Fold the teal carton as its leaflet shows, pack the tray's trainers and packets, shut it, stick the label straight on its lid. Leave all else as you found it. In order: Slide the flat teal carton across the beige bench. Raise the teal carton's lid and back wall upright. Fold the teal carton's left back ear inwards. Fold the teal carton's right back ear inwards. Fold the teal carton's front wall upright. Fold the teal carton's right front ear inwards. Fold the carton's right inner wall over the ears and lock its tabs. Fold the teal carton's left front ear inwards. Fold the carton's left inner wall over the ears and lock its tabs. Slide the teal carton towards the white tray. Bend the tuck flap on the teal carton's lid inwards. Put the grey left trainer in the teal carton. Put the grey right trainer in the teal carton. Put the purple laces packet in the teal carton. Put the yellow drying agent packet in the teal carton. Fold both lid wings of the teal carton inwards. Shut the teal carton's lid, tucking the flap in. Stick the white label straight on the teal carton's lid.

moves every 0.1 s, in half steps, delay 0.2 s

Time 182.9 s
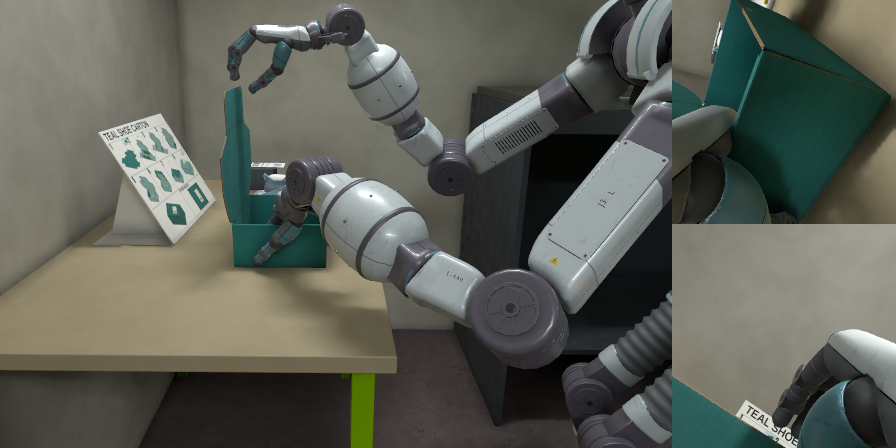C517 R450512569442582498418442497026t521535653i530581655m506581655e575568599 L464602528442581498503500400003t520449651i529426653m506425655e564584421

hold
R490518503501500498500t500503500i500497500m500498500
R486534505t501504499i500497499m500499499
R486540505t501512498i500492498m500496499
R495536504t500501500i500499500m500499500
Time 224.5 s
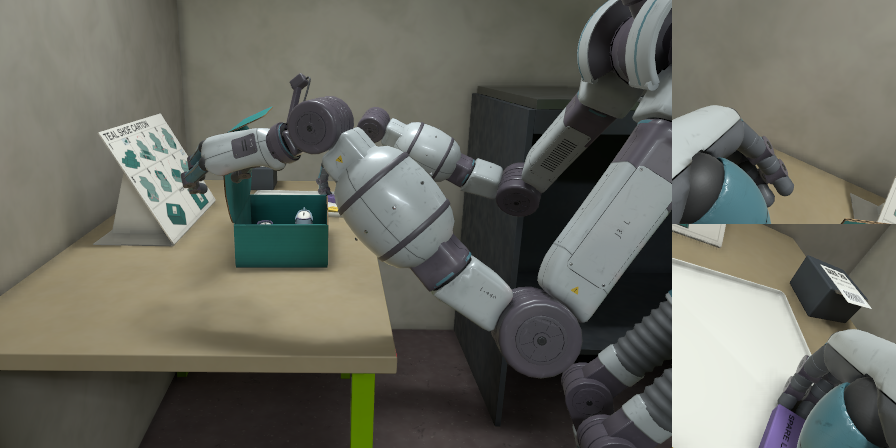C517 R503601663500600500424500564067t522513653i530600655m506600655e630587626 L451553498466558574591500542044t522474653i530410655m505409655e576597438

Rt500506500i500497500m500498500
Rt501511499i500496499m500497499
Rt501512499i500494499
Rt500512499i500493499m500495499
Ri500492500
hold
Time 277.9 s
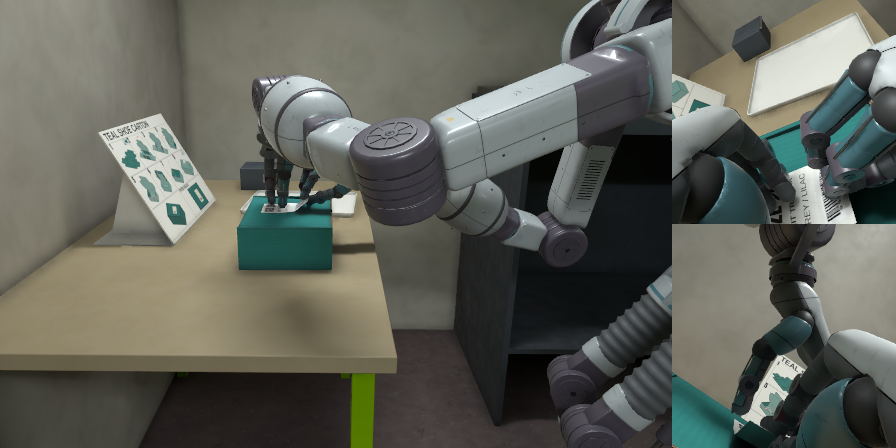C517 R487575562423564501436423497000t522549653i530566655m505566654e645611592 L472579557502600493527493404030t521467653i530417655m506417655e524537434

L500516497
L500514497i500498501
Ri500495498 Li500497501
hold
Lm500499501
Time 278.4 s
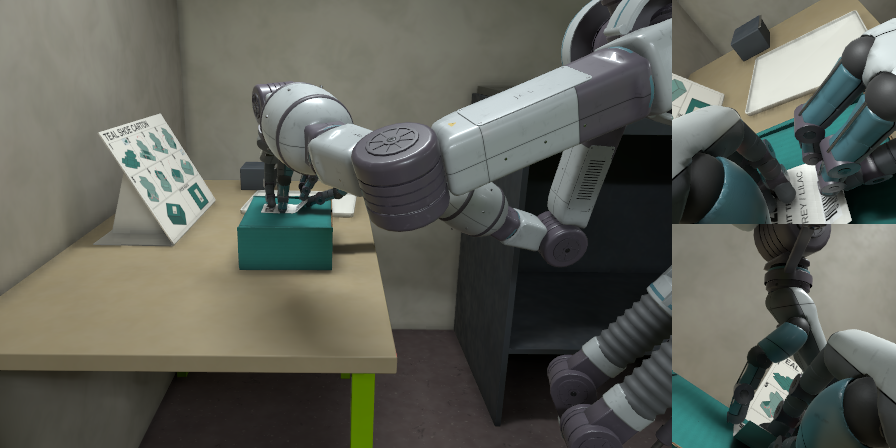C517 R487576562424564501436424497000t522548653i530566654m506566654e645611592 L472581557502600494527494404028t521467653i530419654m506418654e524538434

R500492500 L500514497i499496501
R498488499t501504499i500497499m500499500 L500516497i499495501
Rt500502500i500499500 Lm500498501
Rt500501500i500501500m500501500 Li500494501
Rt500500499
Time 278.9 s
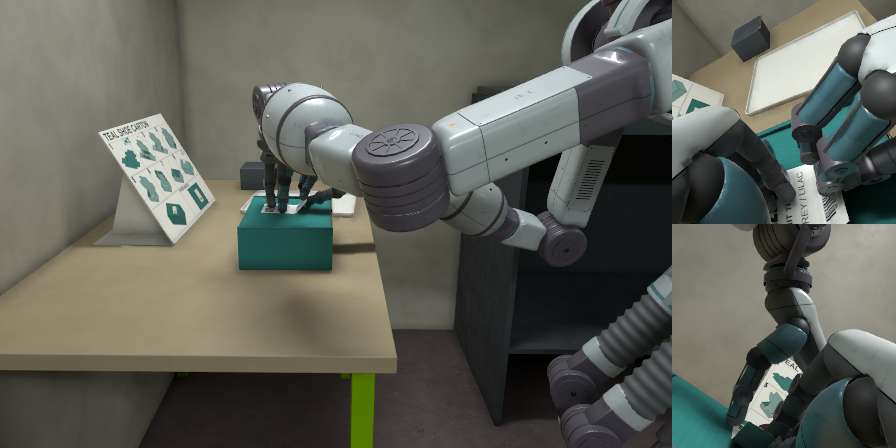C517 R486575562424564501436424497000t522547654i530565654m506565654e644611592 L472581557502600494527494404028t521467653i530419654m506418654e524538434

Rt500500499i500502500m500502500 Li500494501
Ri500502500m500502500 Lm499498501
Rt500499499i500504500m500504500 Li500494501
Rt500496499i500507500m500508500 Li500493502
R500498500t500493499i500509500m500509500 Lm500497502
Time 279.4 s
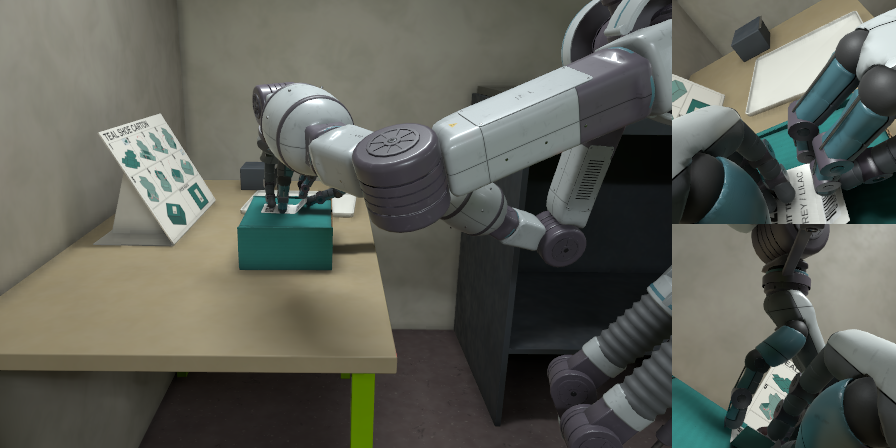C517 R486575562423564501436423497003t522544654i530567654m506567654e644611592 L472581557502600495527494404029t521467653i529418654m506417654e524538434

hold
Rt500497499i500504501 Li500493502
hold
Li500492501
R504498501t500502500
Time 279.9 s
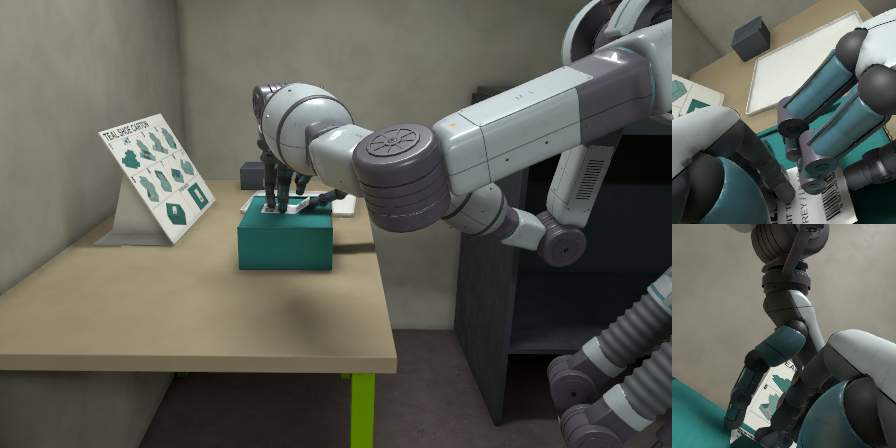C517 R486575562423564501436423497022t522535653i530577655m505577654e644611592 L472581557502600495527494404029t521467653i530418655m506417654e524538434

R509498502 Li501492501
R512498501t500503499
R513498500t499503499
R510500500t500502500
R507502500
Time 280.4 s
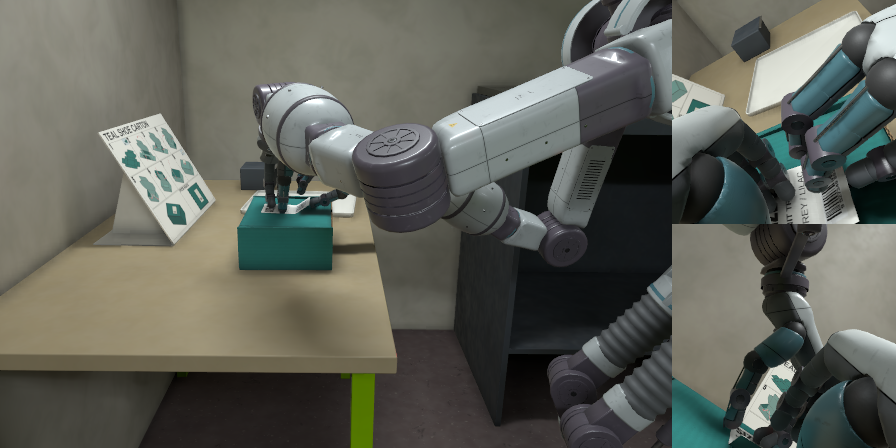C517 R488574562423564501436423497020t522537653i530577655m505577654e646611592 L472581557501600494527494404030t521467653i530416655m506417654e524538434

R510502503t500501501
R516502502
R522500501 Li500495501m500497501
R522502501
R513502500
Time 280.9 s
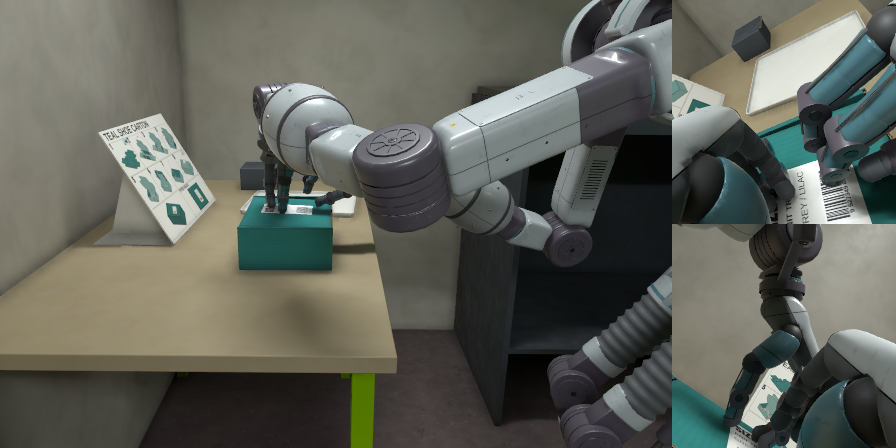C517 R492574562423564501436423497018t521539653i530577655m505577654e650611592 L472581557501600495527494404030t521467653i530416655m506417654e524538434

Li500496502m500496502
hold
hold
Li500496501
hold
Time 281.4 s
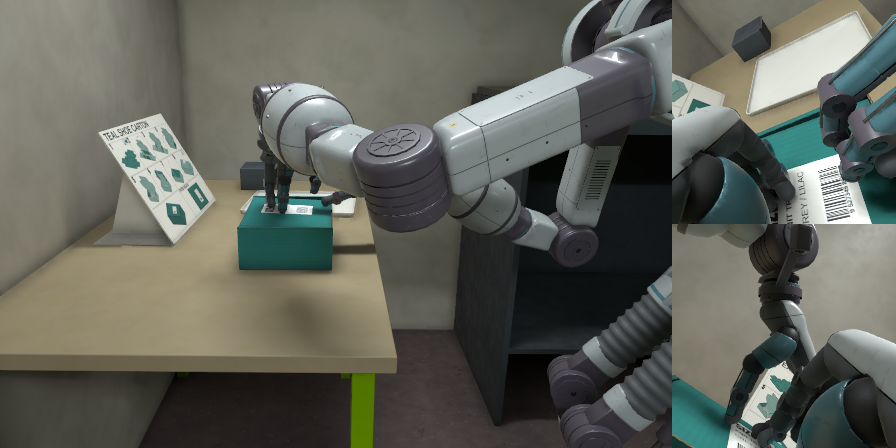C517 R495574562423564501436423497018t522539653i530577655m505577654e652611592 L472580557502600495527494404031t521467653i530416655m506416655e524538434

R496502502 Lm500497501
R496504502 Li500497500
R496504502
Lm500498501
hold
Li499497500
R511492506500502493500t500497500i500503500m500504501
R535474514500504483500t500493500i500506500m500507501
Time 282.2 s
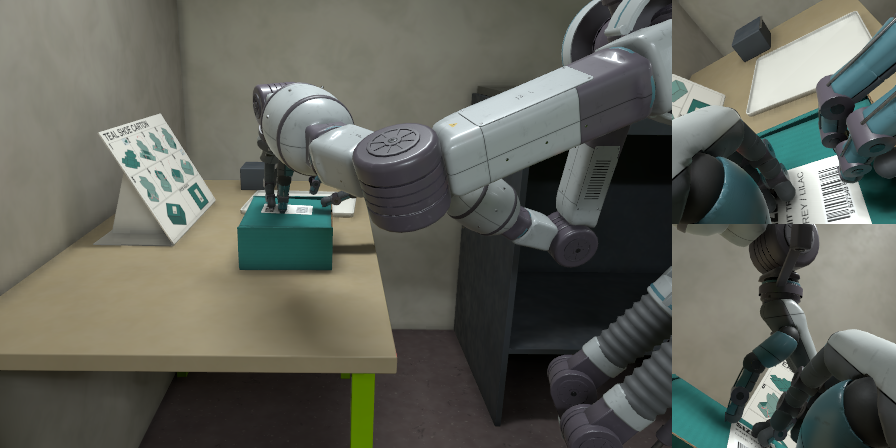C517 R494574562423564501436423497018t522539653i530577655m505577654e651611592 L472581557502600495527494404030t521467653i530416655m506417654e524538434

R542460534498510479500t500490500i500509500m500510500 L505508496
R530458563498518483500t500489500i500511500m500510500 L512490497
R516460585497524488500t500490500i500510500m500510500 L527480498i500499501
R509460594497528490500 L538478499i501502500
R509460597496528492500e465496506 L546488499i501503500m500502499e502496484
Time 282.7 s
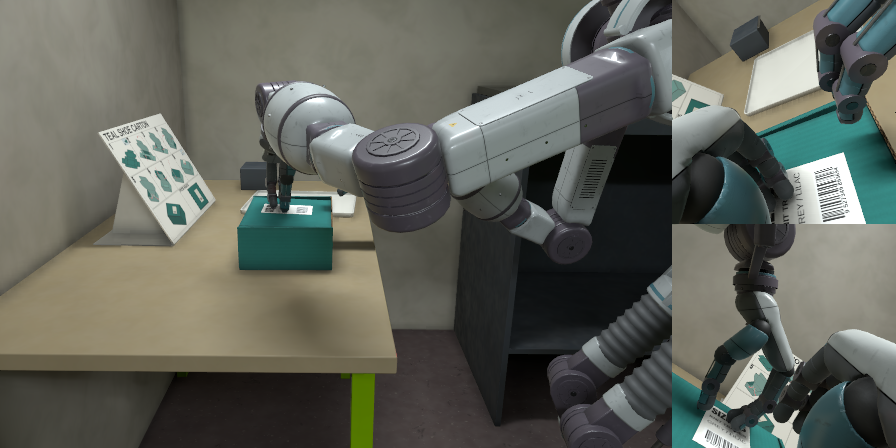C517 R502566574433574508426433506044t521526653i530590655m505590655e648610596 L474579557502600494527493404033t521467653i529413655m506415656e524538433

R509458597498528493500 L550500500e505500484
R508468576499522494500 L540510500
R503484540501514496500 L524518501
L510524500
L504524501
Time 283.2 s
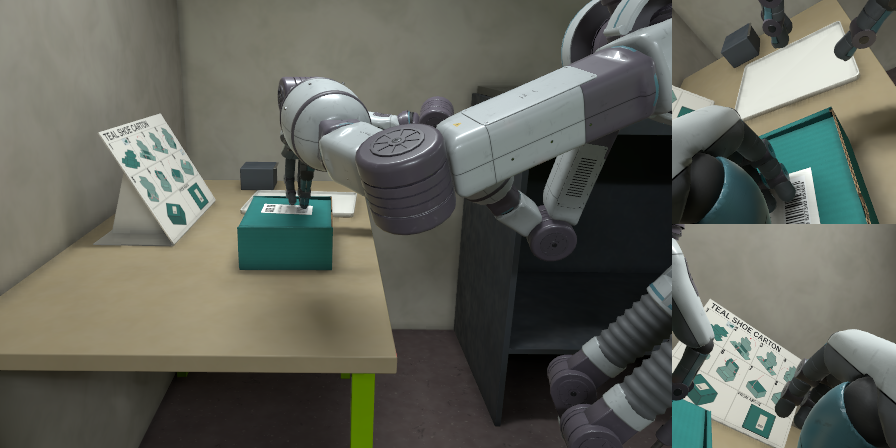C517 R505558594440578518425437522050t521523653i530593655m505593655e641609597 L485579557502600493527493404030t521467653i530416655m506416655e526538429

L503518500
hold
L501512498
hold
hold
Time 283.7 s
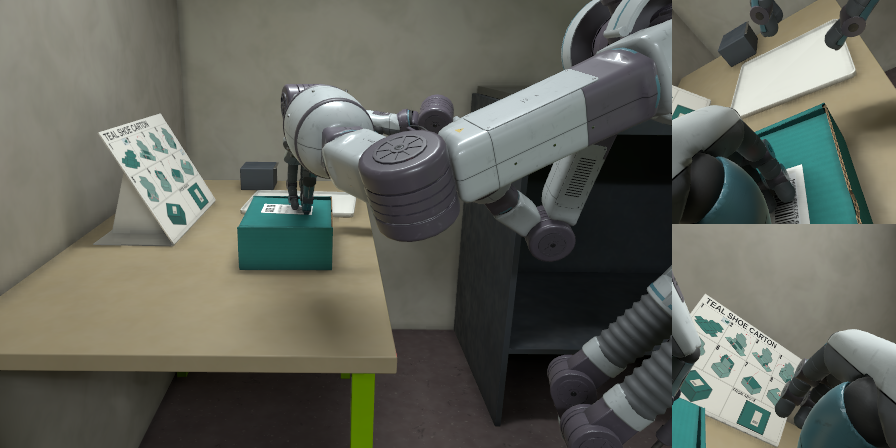C517 R505558594441578520425437522050t521523653i530593655m505593655e640609597 L485581557502600494527494404030t521467653i530417655m506417654e526540429

hold
hold
R500500500 Li500499500m500499501
hold
Lm500498501
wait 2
L501488498
L501464498t500502500i500497500m500496501
L500444490t500505500i500494500m500494500
L500442473t500509500i500492500m500492499
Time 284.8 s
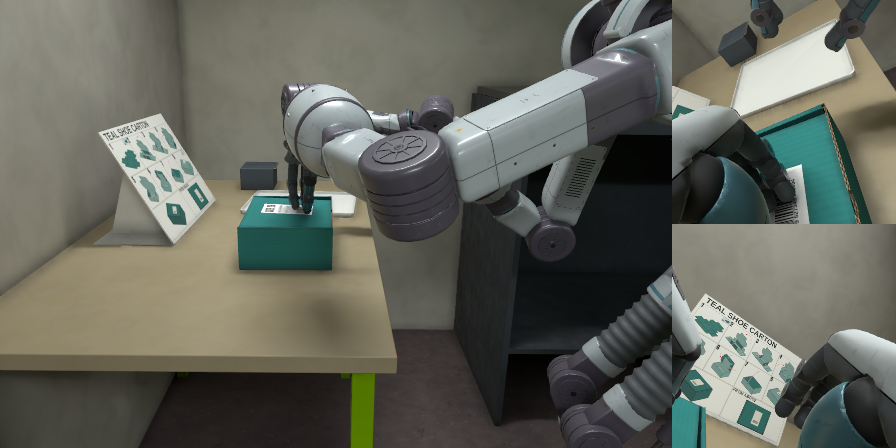C517 R505558594441578520425437522050t521523653i530593655m505593655e640609597 L486580557502600494527493404031t521467653i530416655m506416655e526540429

L502450444t500511500i500490500m500491499
L503458420t500508500e513472430
L502460404
L504460402i500499500
L504460405
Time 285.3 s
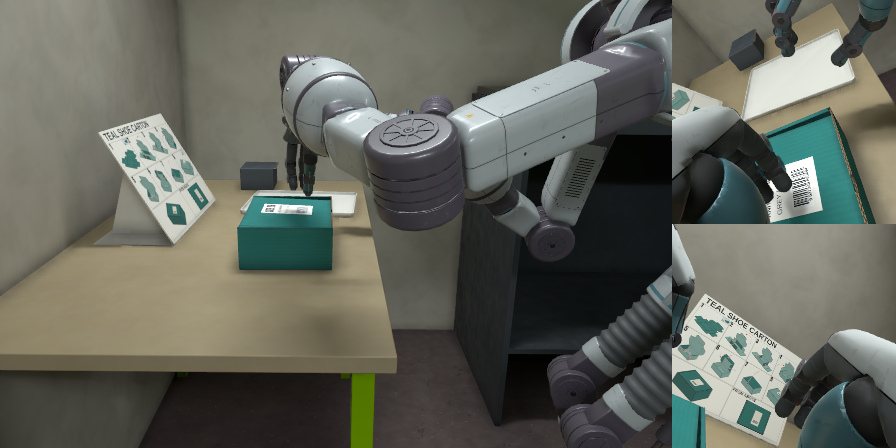C517 R505558594441578519425437522050t521523653i530593655m505593655e640609597 L486565541502600493527493404054t521479653i530404655m506405654e528532415

L503462412
L502476444
L500492477
hold
hold
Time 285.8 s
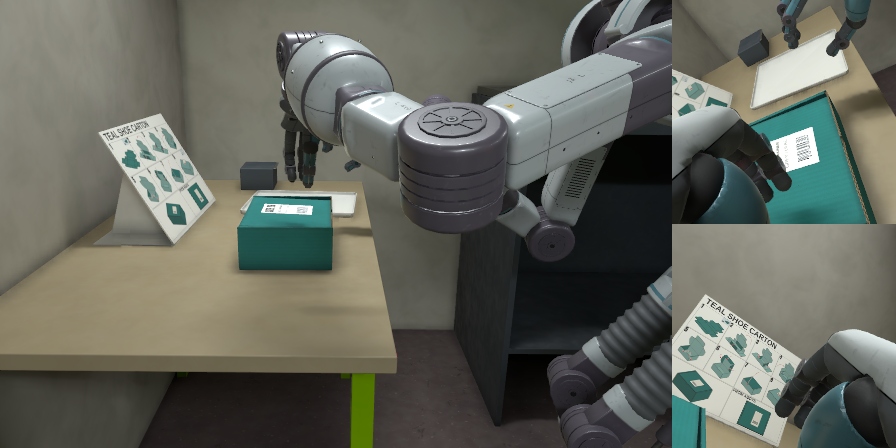C517 R505558594440578520425437522050t521523653i530593655m505593655e640609597 L487558524502600494527493404055t521480653i530404655m506404654e534528401

hold
hold
L501500498
hold
hold
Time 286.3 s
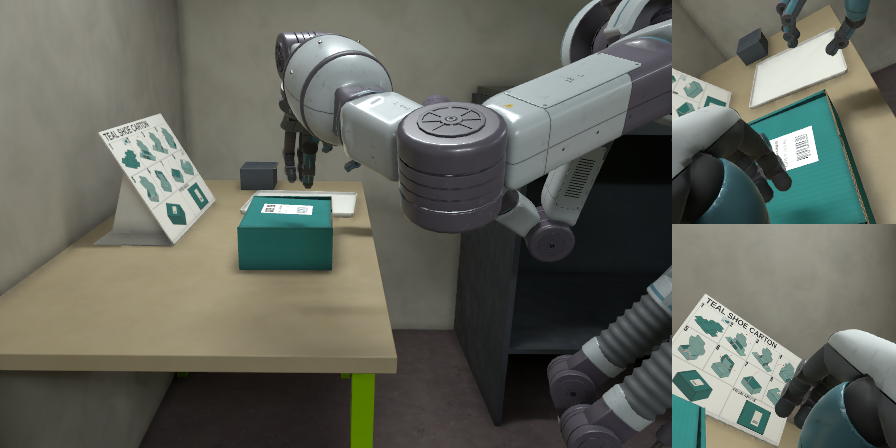C517 R505558594441578520425437522050t521523653i530593655m505593655e640609597 L487558524502600493527493404055t521480653i530404655m506404654e534528401

hold
hold
hold
hold
hold
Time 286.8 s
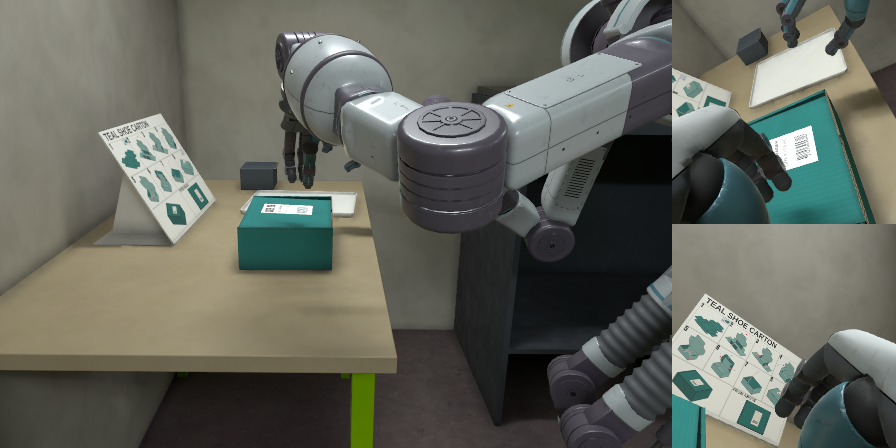C517 R505558594441578520425437522050t521523653i530593655m505593655e640609597 L487558524502600493527493404055t521480653i530404655m506404654e534528401

hold
hold
hold
hold
hold
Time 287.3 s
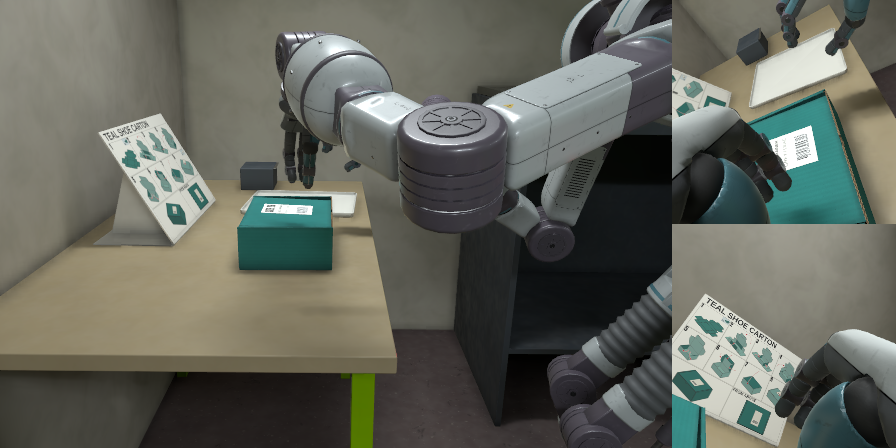C517 R505558594441578520425437522050t521523653i530593655m505593655e640609597 L487558524502600493527493404055t521480653i530404655m506404654e534528401

done
